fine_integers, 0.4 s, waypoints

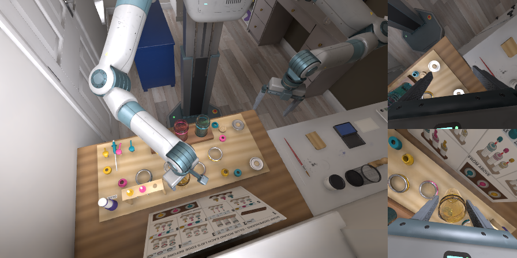R 661 -248 921, 0 0 -100, 57 -82 0, 86. L 449 199 1020, 0 0 -100, 42 91 0, 128. Base. Camera 838 -274 1656, -47 15 -87, 20 98 5
66144,-24831,92118,-29971,-9388,3,8578,44904,19878,101966,-6774,-30636,-1,12800,0,0,0

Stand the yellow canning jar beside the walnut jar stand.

66189,-24845,92004,-29978,-9387,-28,4578,44915,19862,101964,-6773,-30635,5,12800,11,-1,4
